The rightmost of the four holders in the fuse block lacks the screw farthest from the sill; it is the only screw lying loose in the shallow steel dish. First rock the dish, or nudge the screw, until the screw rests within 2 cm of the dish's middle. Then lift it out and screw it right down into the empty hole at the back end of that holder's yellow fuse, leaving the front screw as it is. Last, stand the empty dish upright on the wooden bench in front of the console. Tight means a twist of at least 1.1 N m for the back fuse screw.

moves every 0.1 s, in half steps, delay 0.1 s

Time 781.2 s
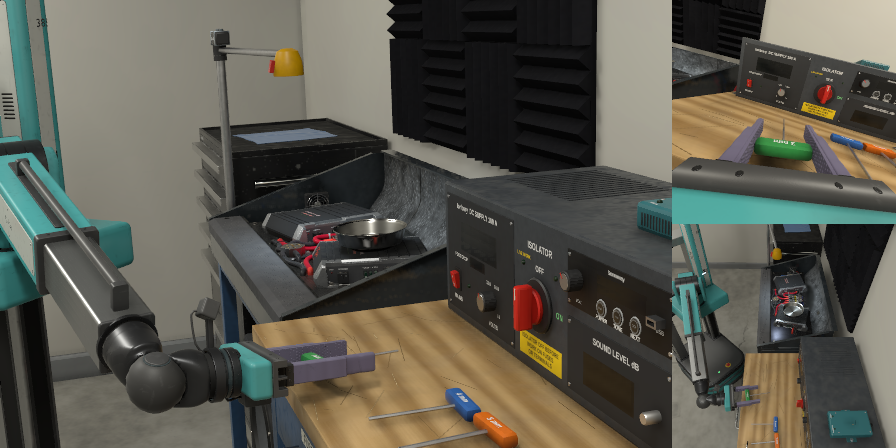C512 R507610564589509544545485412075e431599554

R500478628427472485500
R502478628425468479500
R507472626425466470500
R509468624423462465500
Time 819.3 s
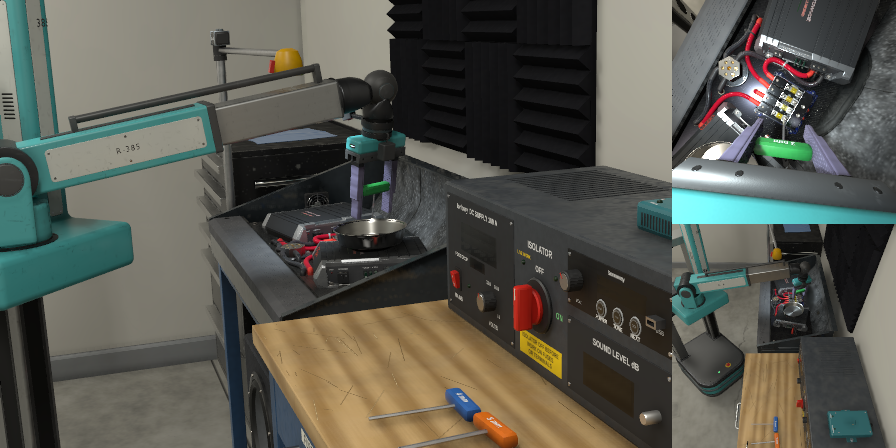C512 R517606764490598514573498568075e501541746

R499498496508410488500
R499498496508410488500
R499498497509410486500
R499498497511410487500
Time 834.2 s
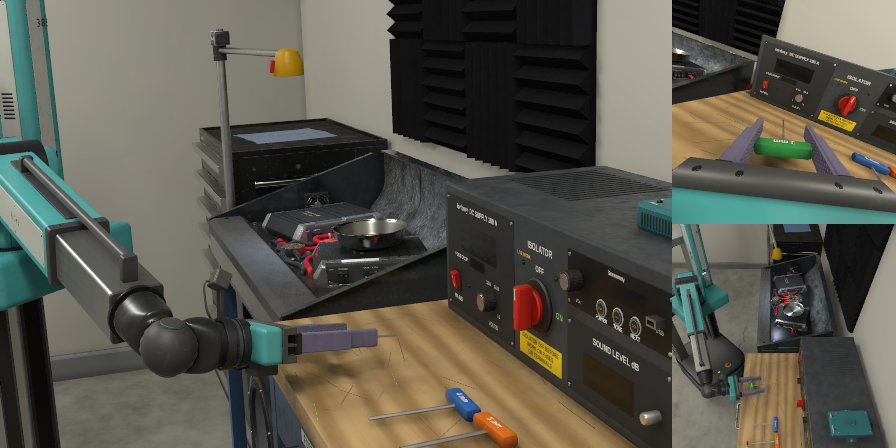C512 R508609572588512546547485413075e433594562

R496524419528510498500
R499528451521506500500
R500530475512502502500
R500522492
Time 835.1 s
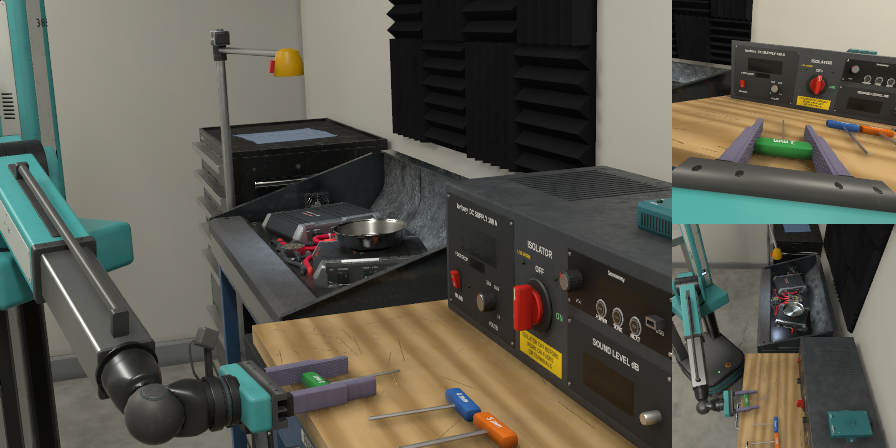C512 R507617556591502542542501409075e431609548

hold
hold
hold
hold
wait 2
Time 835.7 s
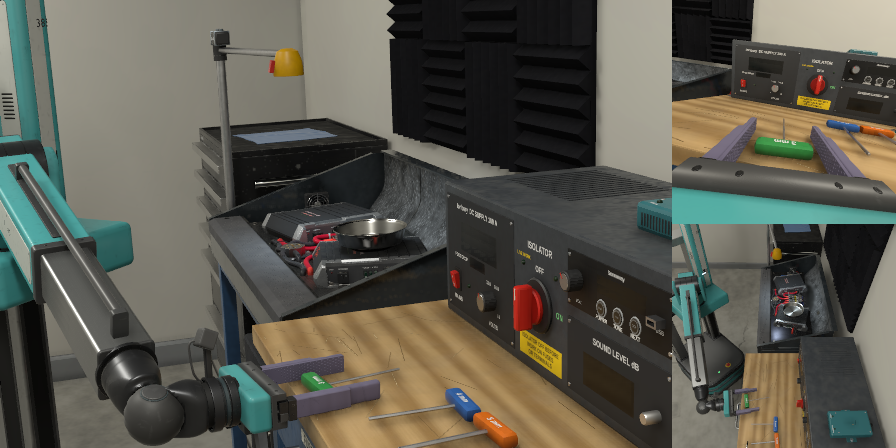C512 R507617557591502542542500409100e431609548

hold
R489498494
R474494488
R462486482499500502500
R458482480498500506500
R459480483493500517500
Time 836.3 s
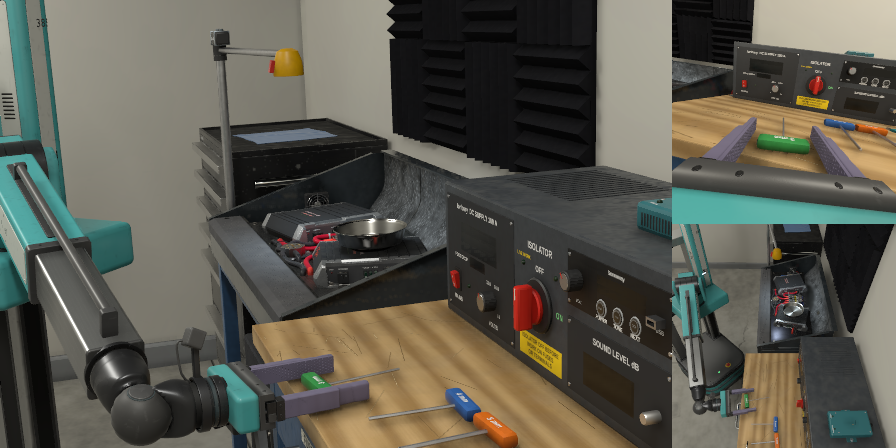C512 R502616554591503542542500409100e427607546

R465480485487500529500
R471478487479500546500
R472478489473498561500
R476480490467494565500
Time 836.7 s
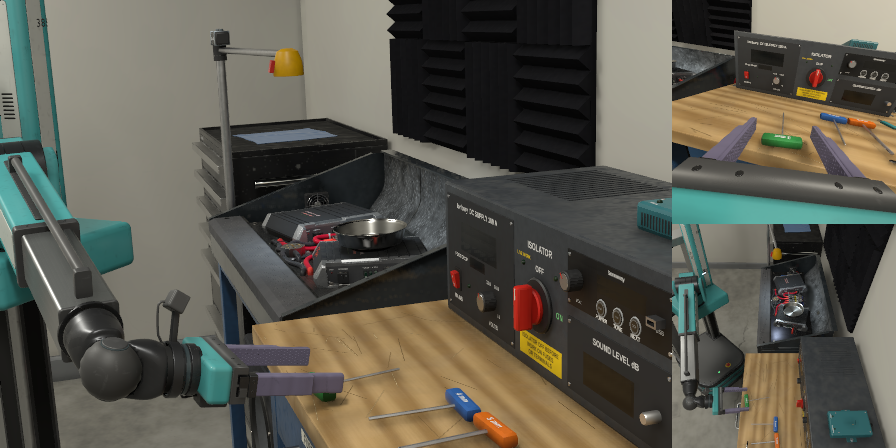C512 R495611551588525540542500409100e422590544

R478484491464486562460
R487490494459470550460
R495498496456452539460
R503506499457434529500
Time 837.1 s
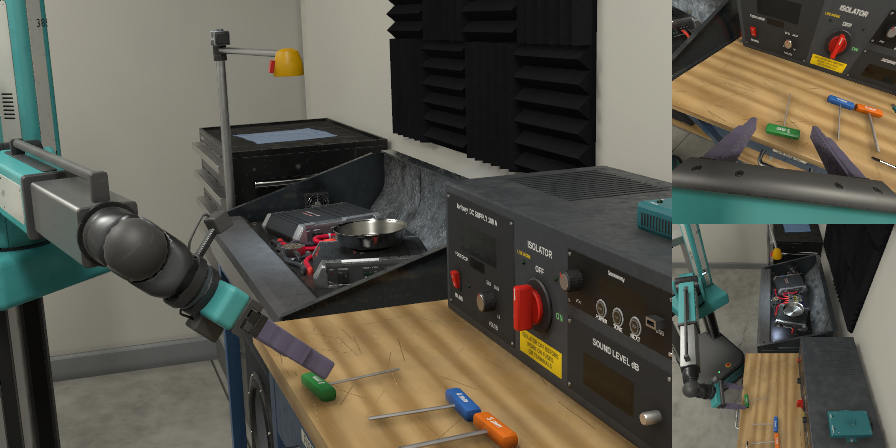C512 R490608549563569535553495415100e433560546

R506512500457424522500
R509514499459418518462
R509512497459418518500
R511510493459418518500
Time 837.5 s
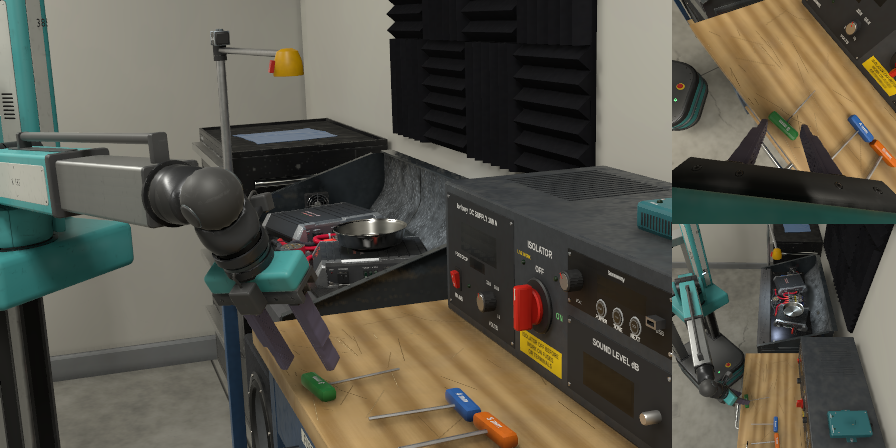C512 R491610549531589535589486457060e455549545

R511510493459418518500
R511510493461424517500
R511508491466434514500
R509504492476452511500
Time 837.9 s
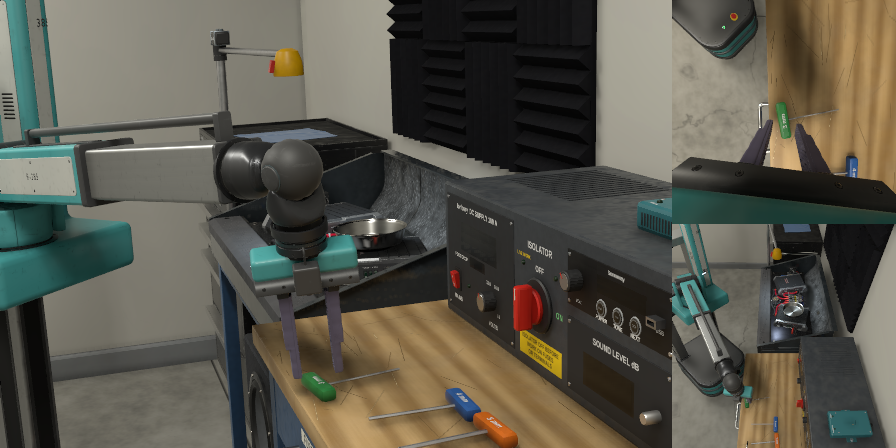C512 R494612547503599516598494518042e475545554

R504502495485470508500
hold
R500500500498496499500
hold
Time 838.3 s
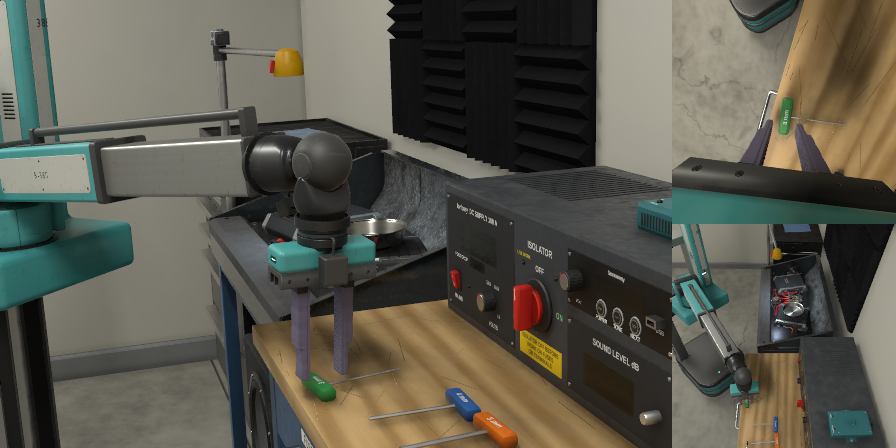C512 R495612546495600503591504542042e481545561

R502500501
hold
hold
hold
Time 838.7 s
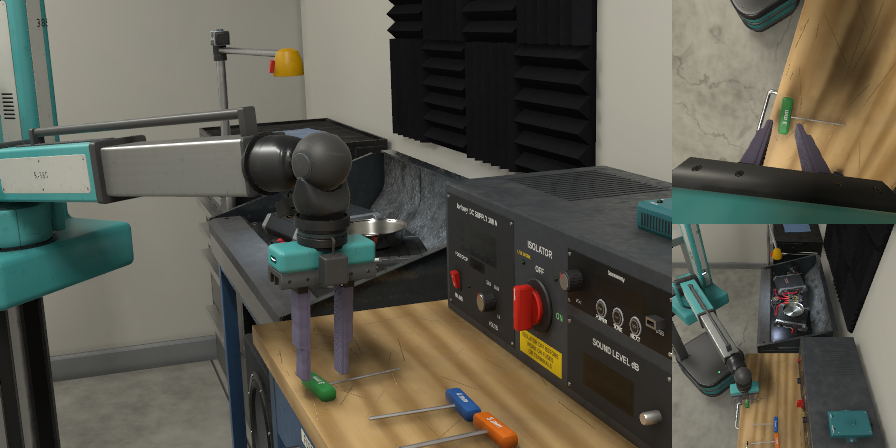C512 R495612546495600503591503542042e480545562

hold
R498516499
R498530499499500502500
R500534500
R502528501
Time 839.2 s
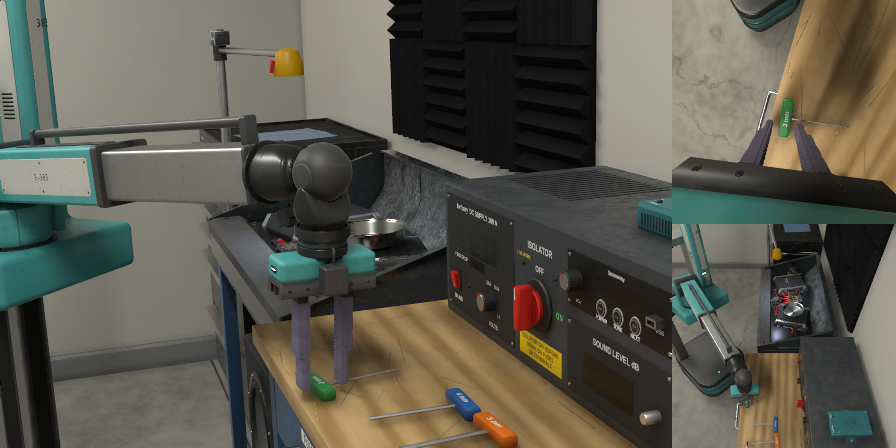C512 R495616546494600503591504542042e480548562

R500516500
hold
hold
hold
R500500500500498500495
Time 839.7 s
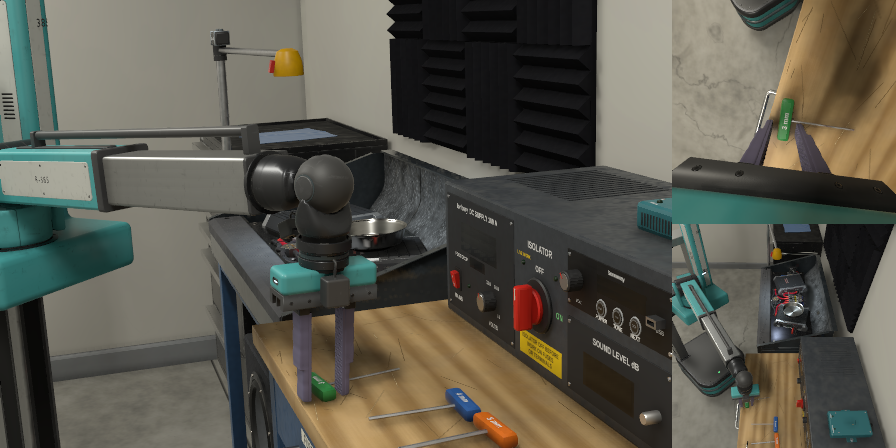C512 R495619546494600502591504542042e481551562

hold
hold
hold
R500500500500500500495
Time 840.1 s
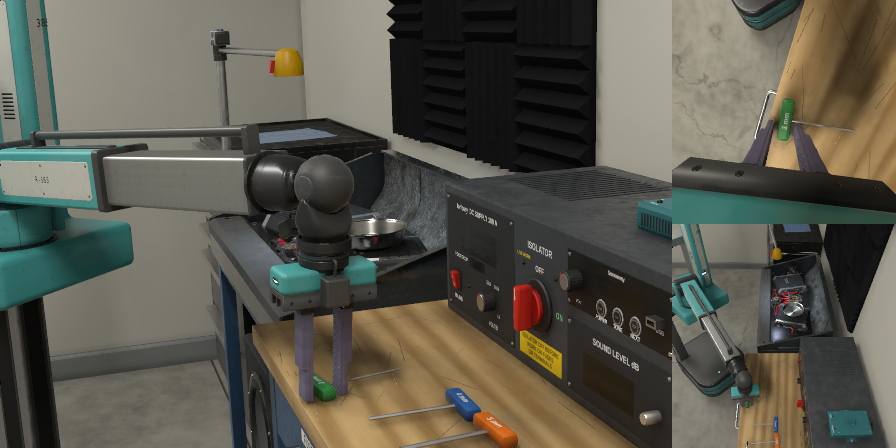C512 R495619546494600502590504543037e481551562

hold
R500498500500502500495
hold
R500500500500500500495
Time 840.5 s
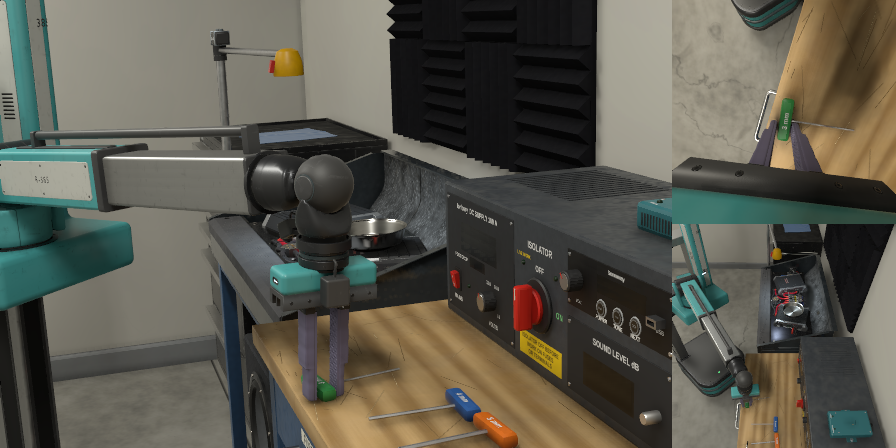C512 R495619546494600502591504542027e481551562

hold
R500500500500500500495
hold
R500500500500500500495
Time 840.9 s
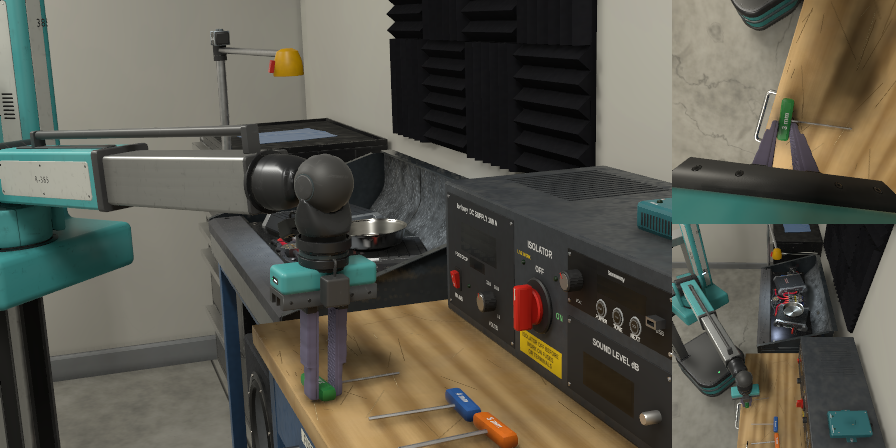C512 R495619546494600502591504542021e481551562

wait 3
R500486500
R502470501500498500500
R506460500500484500500
R514460502500468500500
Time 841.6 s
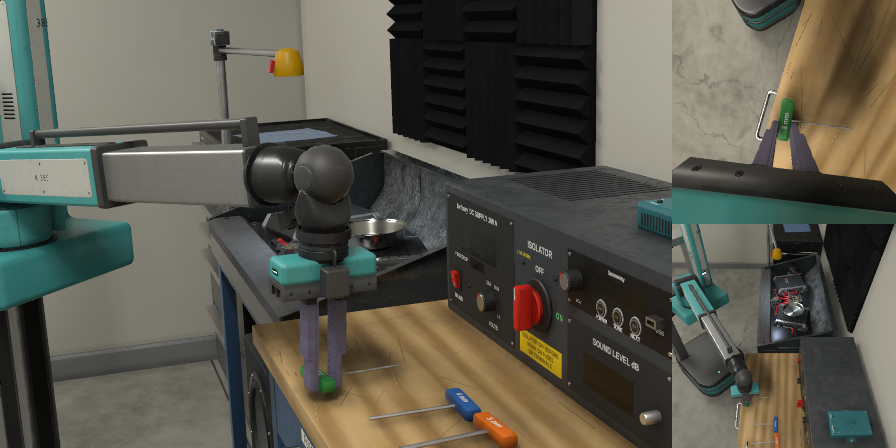C512 R495615546494600502590504544021e481548562

R525474506500442500500
R536490507500418500500
R540500506500408500500
R537502508500406500500
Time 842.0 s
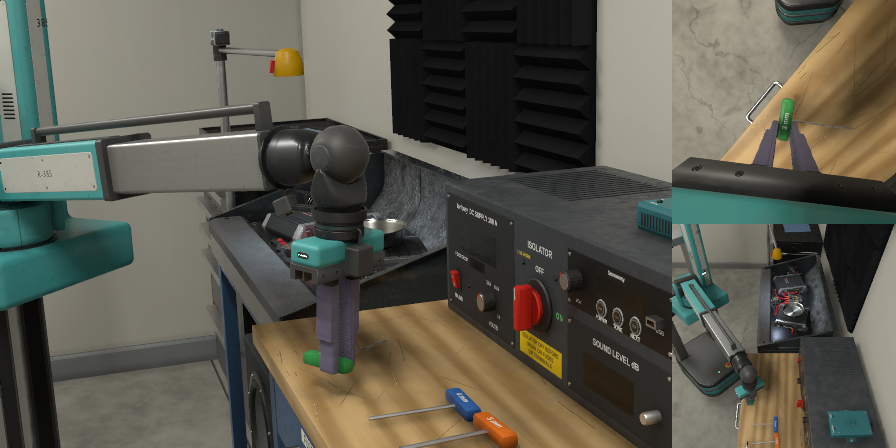C512 R501611547494600499560504580021e485544564

R539502508500406500500
R539502508500408500500
R539504508500408500500
R539504508501406498500
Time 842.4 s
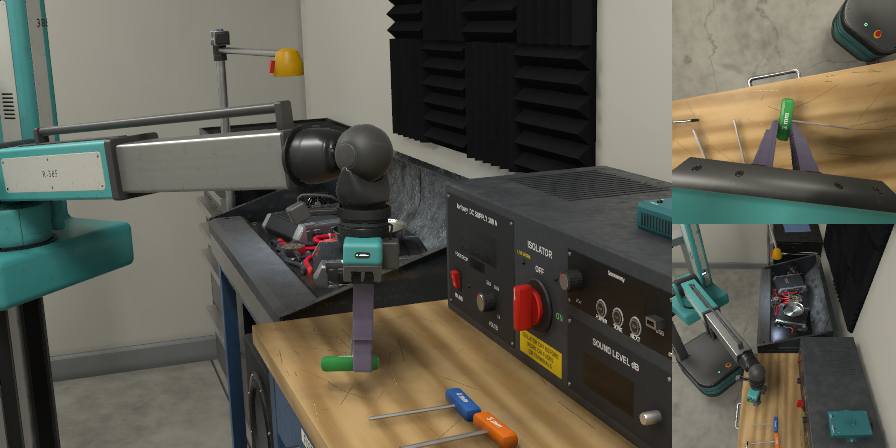C512 R509611549495600496496504600021e492544567

R541502509501406498500
R541502509500406500500
R541502509500406500500
R541502509500406500500
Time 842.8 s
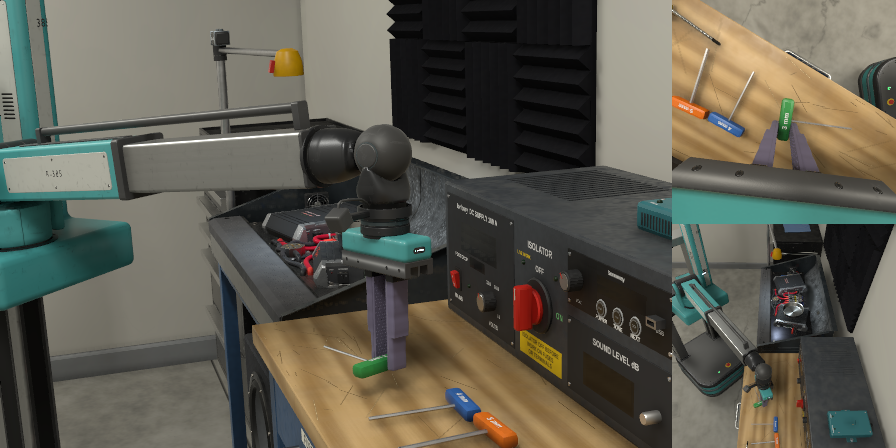C512 R518612551499600495433503574021e498545570

R539502510500406500500
R539504510501408498500
R539506510501410498500
R531512508500426500500
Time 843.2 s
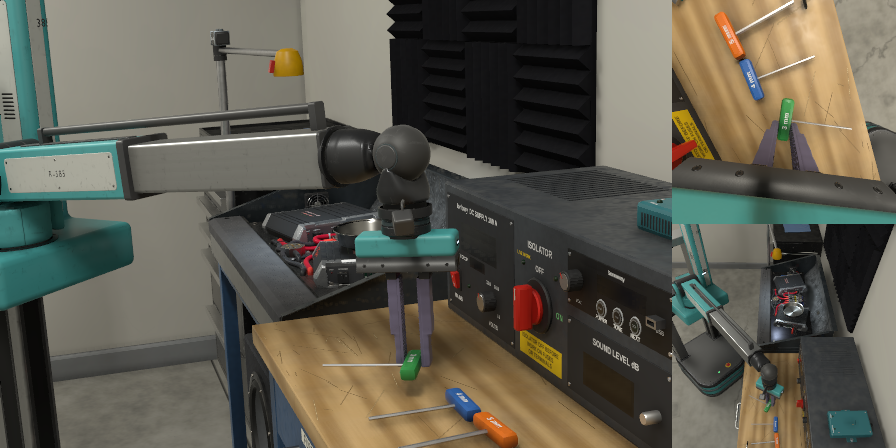C512 R526613553503600496401504515021e504545571

R522522505498448499500
R511528504501472498500
R504526501
R500516500
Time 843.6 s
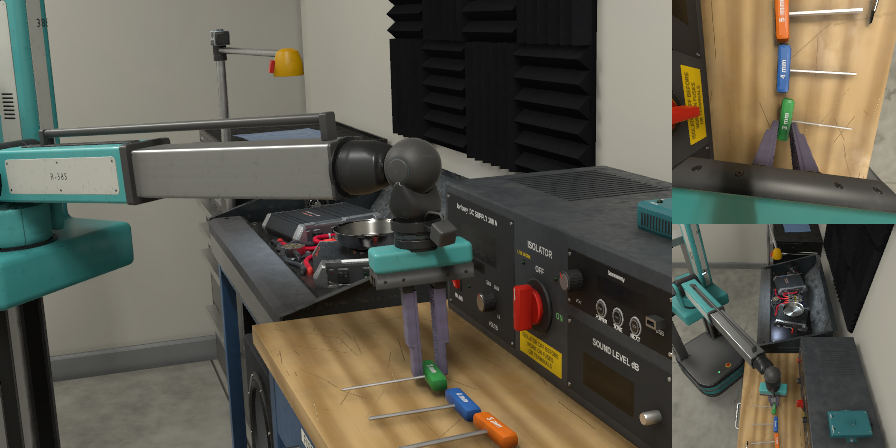C512 R530618554505600497402504482021e507549571

hold
hold
R500500500499500502521
hold
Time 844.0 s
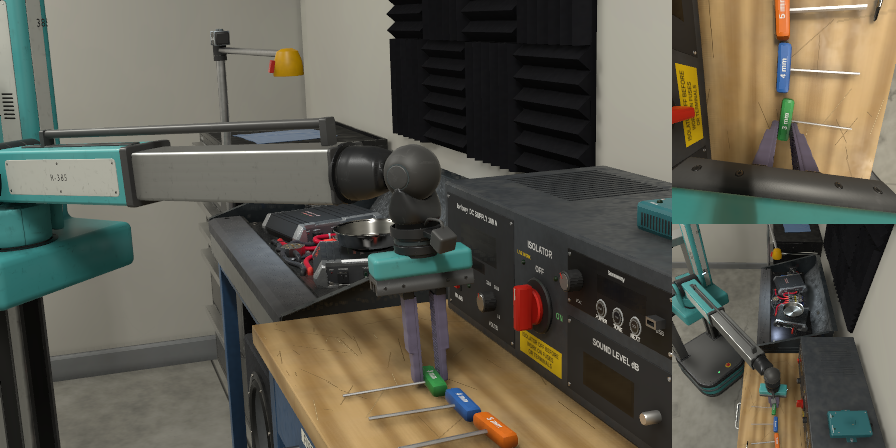C512 R530619554505600497402504482021e507551571

hold
R500500500
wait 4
R500498500
R500488500e500488500
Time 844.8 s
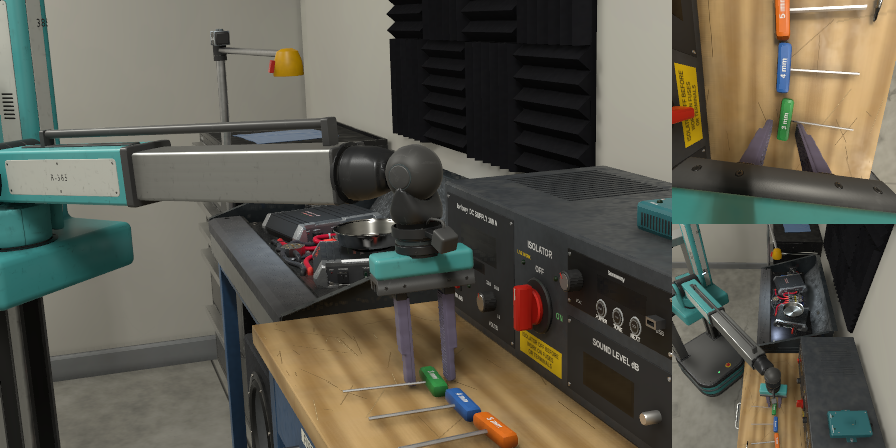C512 R530619554504600497402504482042e507551571

R500470500e500470500
R500456500e498456499
R500448500e498448499
R500446500e500448500
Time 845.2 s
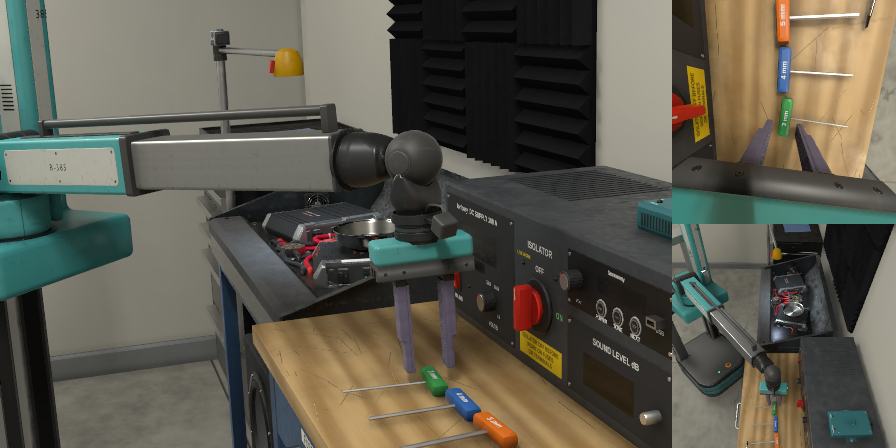C512 R530613554504600497402504482042e507545571

R500458500e499458502
R500466500e497464501
R500462500e497460501
R500460500e500460500
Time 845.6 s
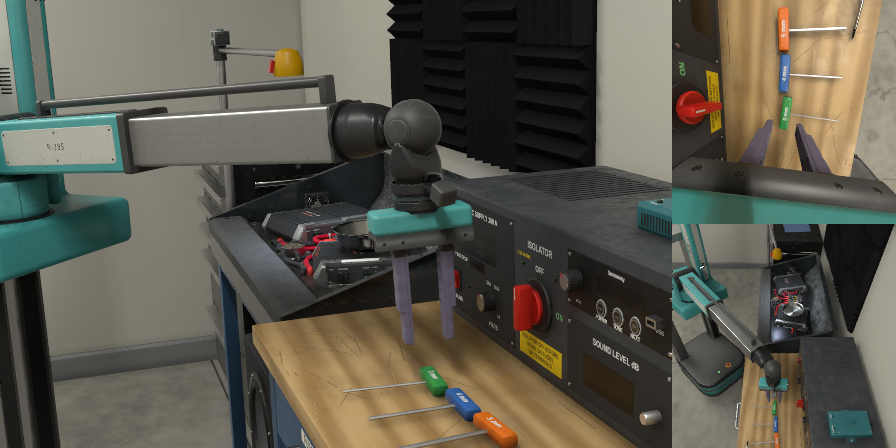C512 R530604554504600497402504482042e507536571

R500464500e500464500
R500478500e499476502
hold
hold
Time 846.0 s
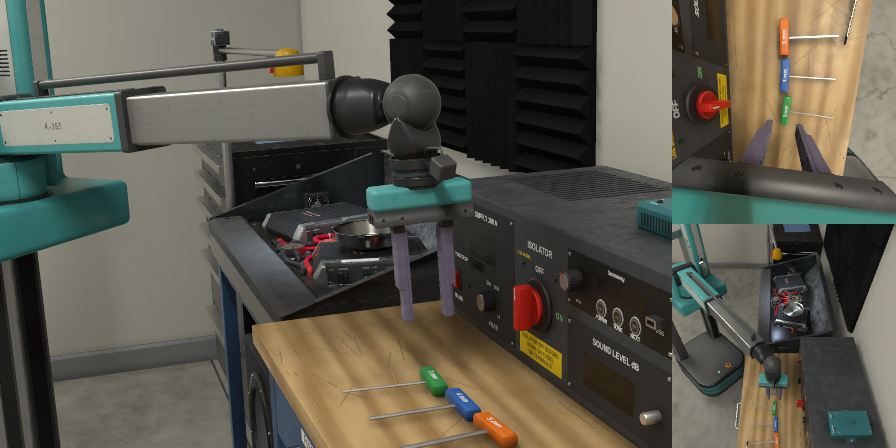C512 R530597554504600497402503482042e507528571

hold
hold
hold
R496500526501510498500
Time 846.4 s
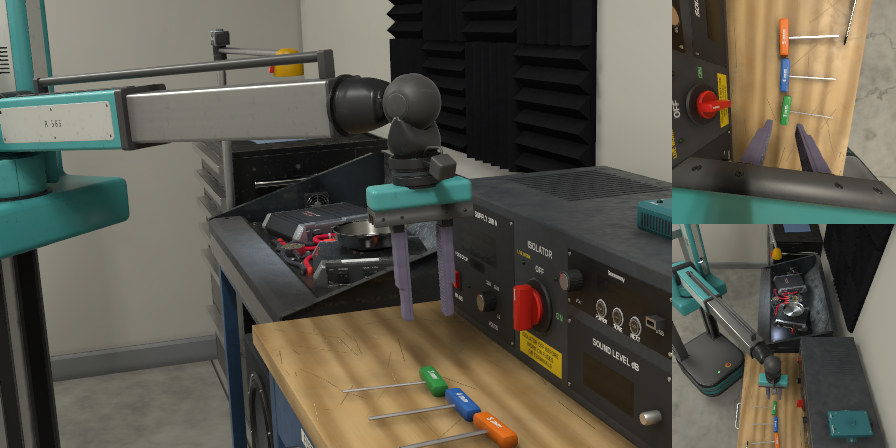C512 R530597554504600497402503482042e507528571

R491500556501522498500
R483500587503536499500
R480500605504546499500
R480498617507552498500
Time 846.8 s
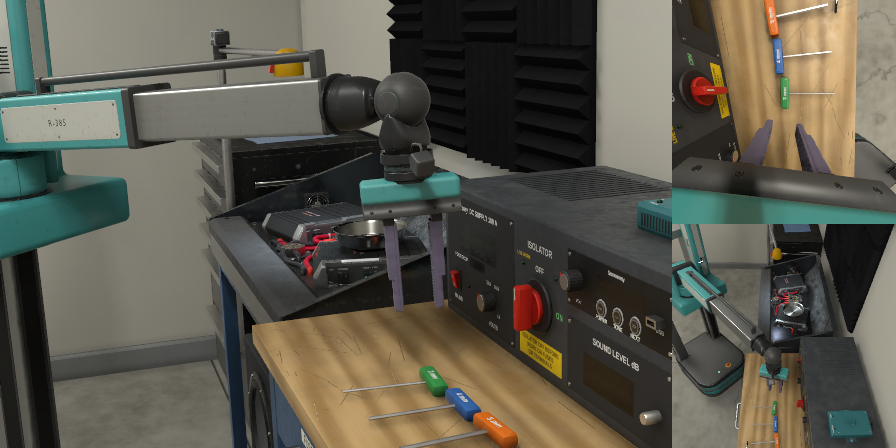C512 R527597568505600497400505502042e504529581

R481496622507556498500
R482496624509560499500
R484498623510562501500
R486496624512564502500
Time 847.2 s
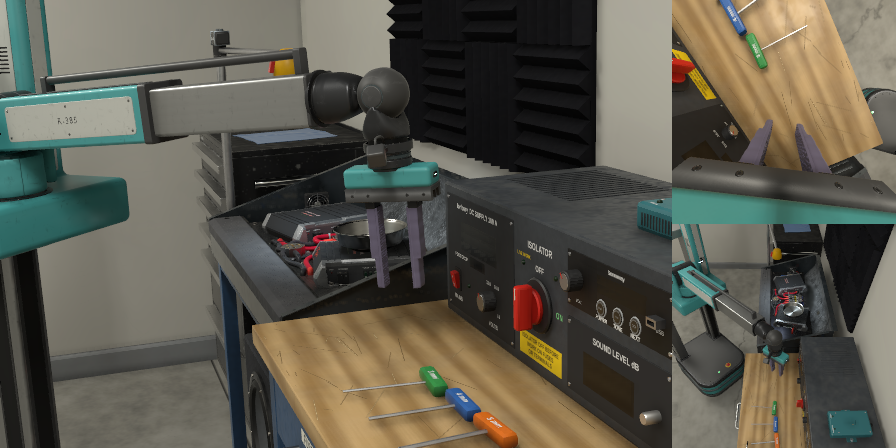C512 R523596594506600500410505543042e498528603

R488496626512564502495
R488496626513564504500
R490496625515564505500
R492496625515564505500
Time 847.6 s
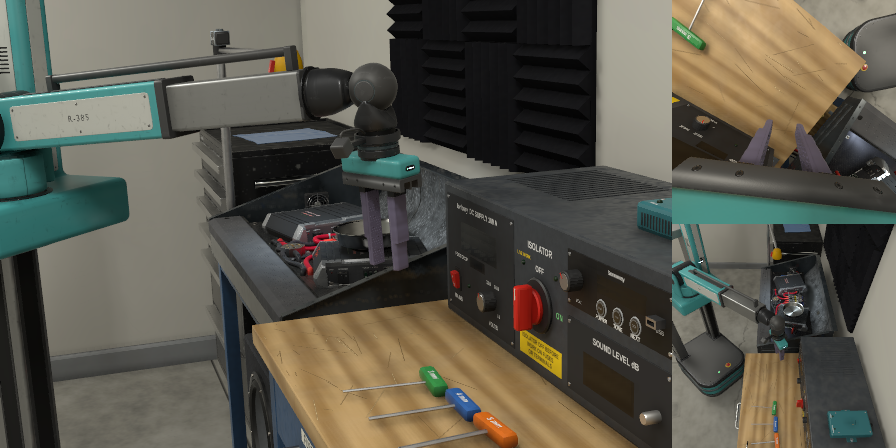C512 R520596620505600506439498579037e494528624

R494498626517562507497
R496498627518558510500
R498500627518556510500
R498502627517550512500
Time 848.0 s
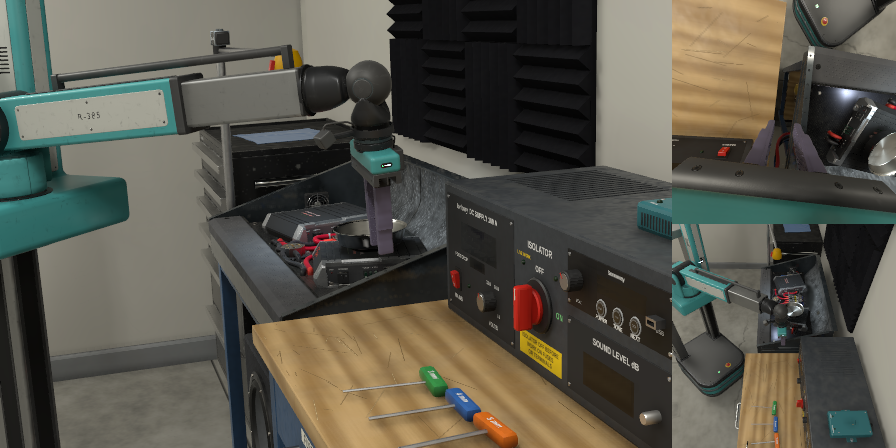C512 R519595647504599515479486597034e492528642

R498502627519542512500
R500504628518534510500
R498506627517526507500
R496508625515514507500
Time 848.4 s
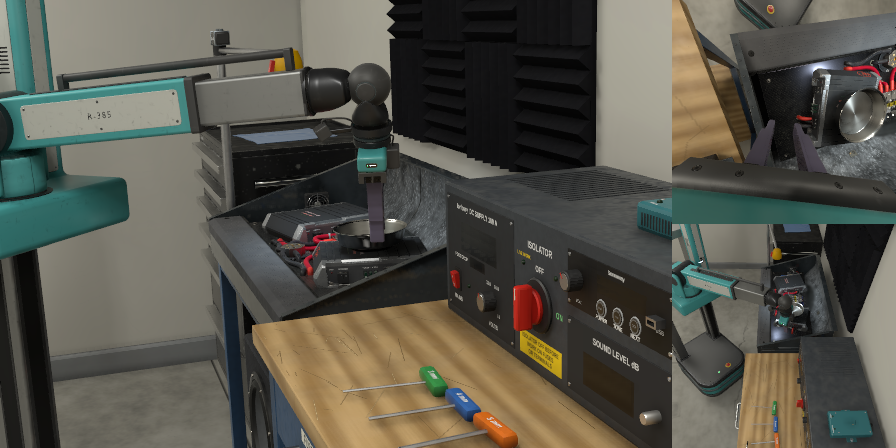C512 R518596674502597526509474596034e492530659

R494508618511502504500
R494510605509492499500
R493508590508486496500
R493506569506486495500
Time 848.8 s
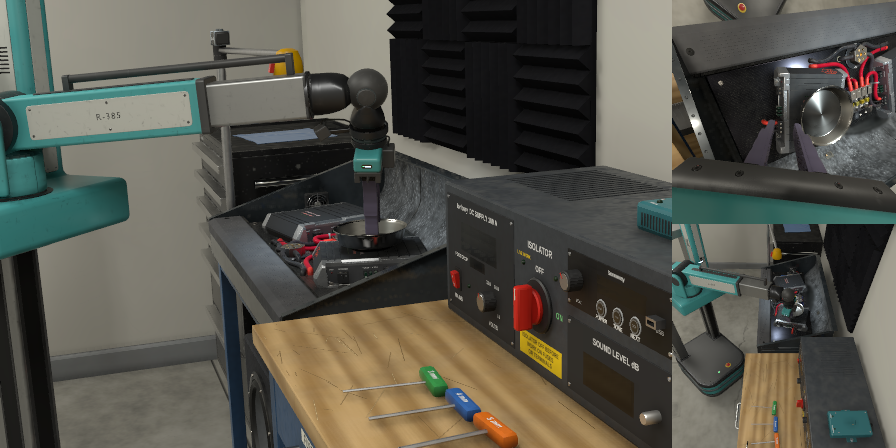C512 R516598699501595532510468594034e491533676

R495504549502486494500
R498502527
hold
R500500500
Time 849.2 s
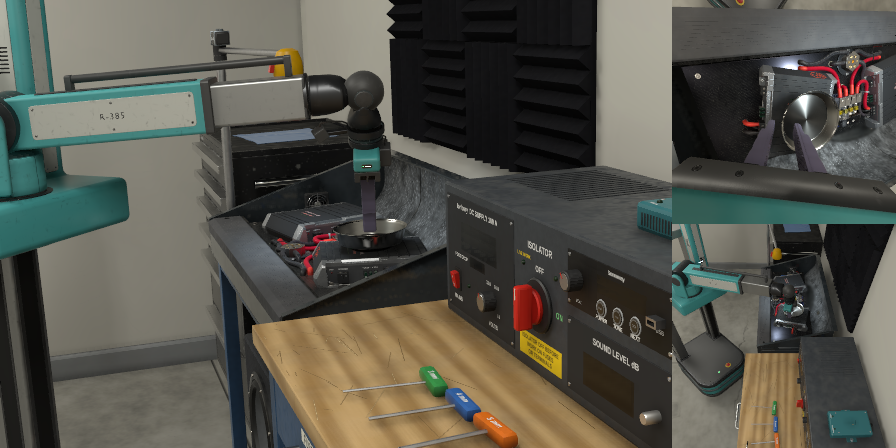C512 R515599708501594533502467594034e489534685

hold
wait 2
R501500498
hold
hold
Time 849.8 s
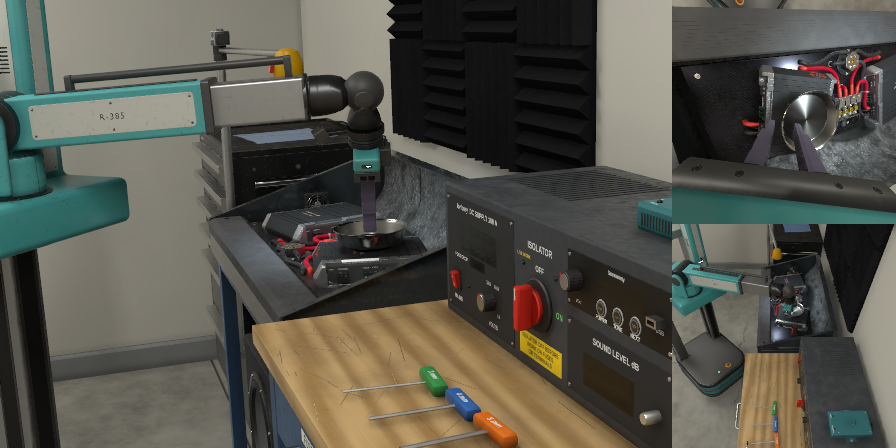C512 R515599707501594534502466594034e489534684

hold
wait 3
R500516506
R500534513502500501500
R500540515
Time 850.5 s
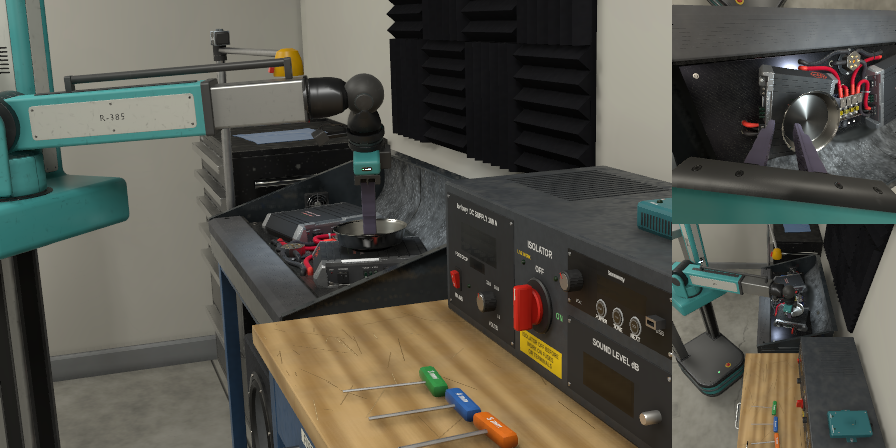C512 R515601708501594534502466594034e489535685

R500536513
R501528511
R501524509
R500514506
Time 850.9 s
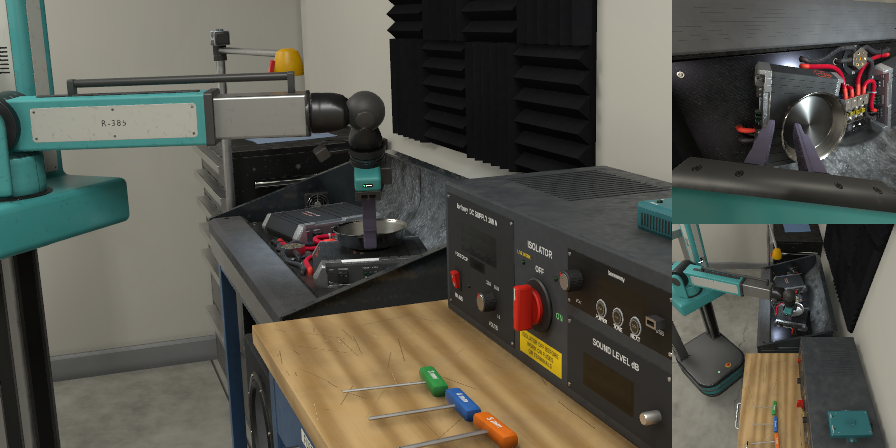C512 R515609711501594535502465594034e490542687

R499504502
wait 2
R500498500500500500466
hold
R500500500
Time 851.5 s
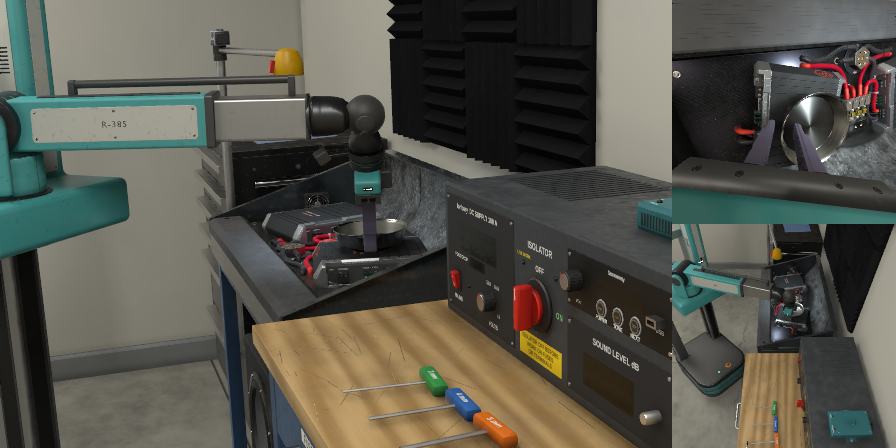C512 R515610711501594535502465594034e490543687

hold
hold
hold
hold
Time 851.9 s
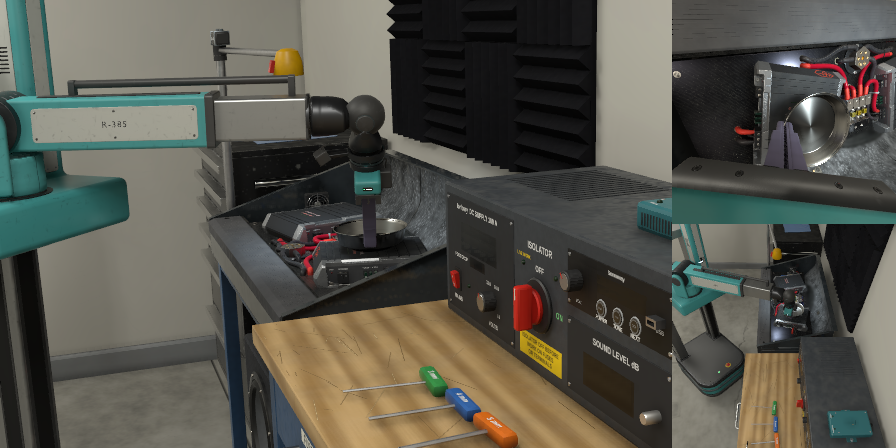C512 R515610711501594534502466594002e490543687

hold
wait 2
R501498503
hold
hold
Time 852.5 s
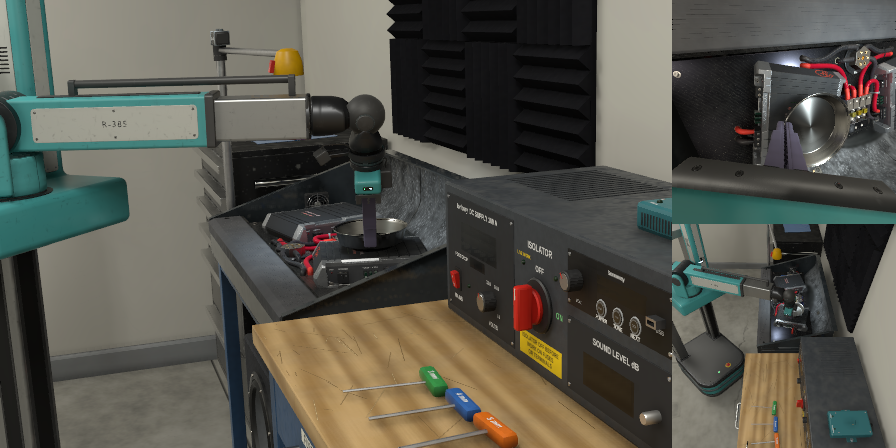C512 R515610711501594534502466594002e490543688

hold
R500480500
R498462499
R495446494
R492442485
